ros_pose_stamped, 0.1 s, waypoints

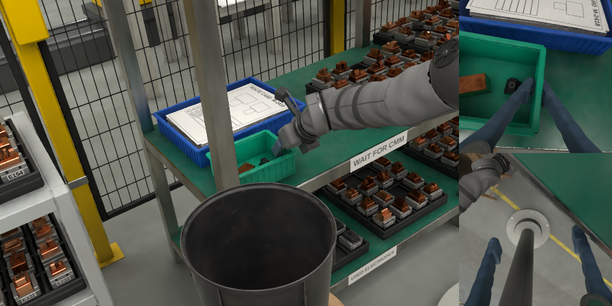R 416 0 1025, 0 0 -100, 38 -93 0, 124. L 656 109 585, 60 -36 -71, -52 -86 0, 4. Camera 215 961 1207, 48 -69 -54, -86 -50 -13
right_pose: {position: {x: 0.4159, y: 0.0000, z: 1.0249}, orientation: {x: -0.982, y: -0.191, z: 0.000, w: 0.000}}
right_gripper: {position: 0.1240}
left_pose: {position: {x: 0.6563, y: 0.1087, z: 0.5849}, orientation: {x: 0.891, y: -0.248, z: 0.367, w: 0.100}}
left_gripper: {position: 0.0040}

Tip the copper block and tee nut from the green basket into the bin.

left_pose: {position: {x: 0.6565, y: 0.1093, z: 0.5849}, orientation: {x: 0.893, y: -0.242, z: 0.368, w: 0.095}}
left_gripper: {position: 0.0000}
